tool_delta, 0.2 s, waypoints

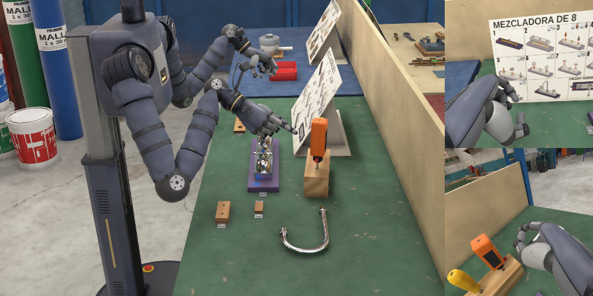R 139 625 1409, 75 62 21, 29 -2 -96, 0, tips 33 78 94, 28 110 121, 5 40 64, -10 37 59, -22 37 55. L 130 665 1976, 10 86 -49, -98 0 -21, 11, tips 18 -29 106, 17 -66 108, 6 -43 74, -10 -40 66, -21 -39 59. Base. Camera 838, -2 43 90, 100 6 0

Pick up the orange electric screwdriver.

R511492505477521516500t500501500i500501500m500500500r500500500l500501500 L501500500500500500501t500501500i500500500m500500500r500500500l499500500 B500500499
